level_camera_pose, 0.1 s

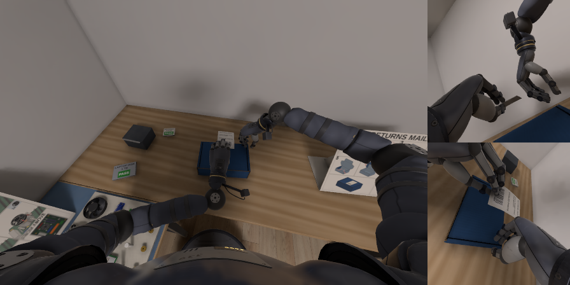R 166 543 405, 17 98 -8, -89 19 41, 14, tips 15 32 125, 21 61 125, 4 62 125, -12 61 122, -28 64 109. L 50 493 364, 12 43 90, -6 90 -42, 2, tips 15 -35 123, 21 -50 124, 4 -53 125, -12 -50 122, -28 -52 109. Base. Head -1 52. Camera 664, 0 79 61, 100 0 0
R541636351517598492411519541014t500500500i500500500m500500500r500500500l500500500 L513623341512543590494590458002t500500500i500500500m500500500r500500500l500500500 B500500500 E500500

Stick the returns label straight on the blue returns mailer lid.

R540637351519598491411521541015t500501500m499500500 L512623338513541590494591460000t501490497i500504498m500502499r500501500l500501500
